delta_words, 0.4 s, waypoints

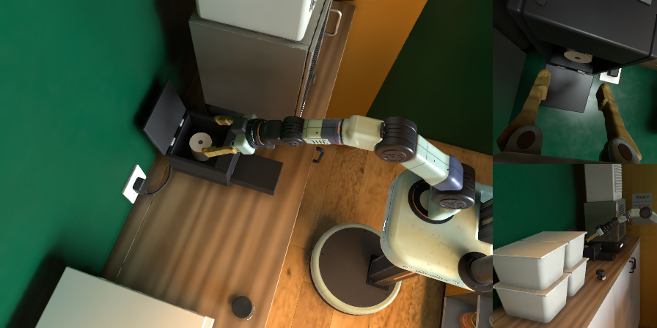R -88 815 440, -81 54 25, -29 0 -96, 79. Camera 965, -1 91 41, 100 1 0

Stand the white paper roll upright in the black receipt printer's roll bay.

R right 40 up 46 near 14 tipaway 0 open 20
